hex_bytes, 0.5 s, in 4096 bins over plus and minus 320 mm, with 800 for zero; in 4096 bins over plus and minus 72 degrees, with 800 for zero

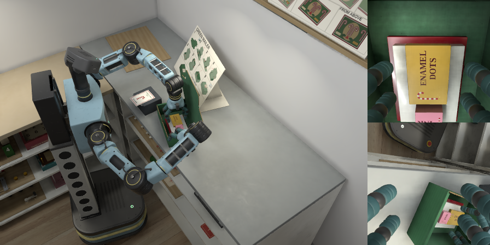R -50 1231 1015, -42 82 40, -60 -58 56, 63, tips 18 -39 131, 19 40 131, -19 40 131, -19 -40 131. L -69 1337 1288, 0 100 0, 96 0 28, 70, tips 19 43 131, 19 -43 131, -19 -43 131, -19 43 131. Base. Camera 1394, -2 73 68, 100 2 0

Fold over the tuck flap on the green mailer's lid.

8008008008008008006F38008008008008008008008008008008008008027FA69E8008008005FB800800800800800800800800800800800800800800800
